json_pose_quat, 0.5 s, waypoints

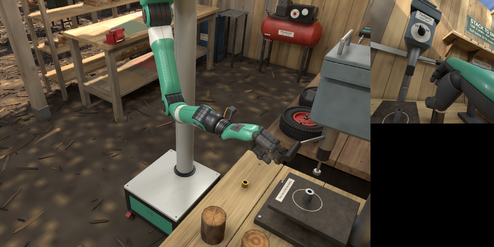R 377 734 285, -9 79 -61, 34 60 72, 48, tips 21 24 153, 30 93 154, 5 92 154. Camera 1102 938 885, -66 -50 -56, -61 79 0
{"arm": {"position": [0.377, 0.734, 0.285], "rotation": [0.117, -0.137, -0.887, -0.426], "gripper": 0.048, "thumb": [0.021, 0.024, 0.153], "index": [0.030, 0.093, 0.154], "middle": [0.005, 0.092, 0.154]}}

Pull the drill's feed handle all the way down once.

{"arm": {"position": [0.419, 0.728, 0.375], "rotation": [0.022, -0.021, -0.855, -0.518], "gripper": 0.045, "thumb": [0.021, 0.027, 0.153], "index": [0.030, 0.091, 0.154], "middle": [0.005, 0.090, 0.154]}}
